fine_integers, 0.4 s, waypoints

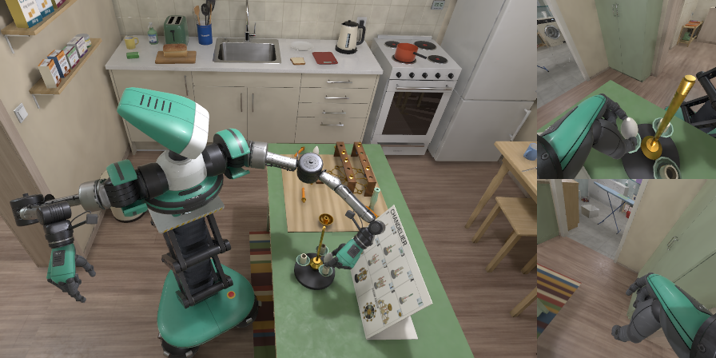R 329 -397 379, 12 22 -97, 87 -49 -1, 42, tips 15 8 124, 15 86 125, 6 44 75, -10 40 66, -21 39 59. L 496 368 163, -48 -22 -85, -48 88 5, 17, tips 14 -24 124, 15 -68 125, 7 -45 63, -11 -43 56, -22 -42 51. Base. Camera 1015 -261 1278, -62 40 -68, 52 86 4
32882,-39679,37894,-25873,-15021,-3200,4196,1503,769,12435,1498,8572,12532,644,4358,7450,-978,4010,6591,-2143,3899,5936,49580,36800,16319,6611,-25084,1206,1734,1441,-2439,12410,1537,-6814,12511,673,-4532,6281,-1050,-4330,5557,-2210,-4176,5106,0,0,0

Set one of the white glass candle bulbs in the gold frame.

32840,-39671,37910,-25873,-15021,-3204,4224,1544,780,12481,1495,8576,12529,645,4359,7460,-984,4021,6613,-2120,3901,5943,49476,36769,16197,6610,-25086,1212,1905,1425,-2336,12406,1545,-6926,12517,676,-4464,6267,-1073,-4364,5531,-2167,-4171,5105,-1,0,0
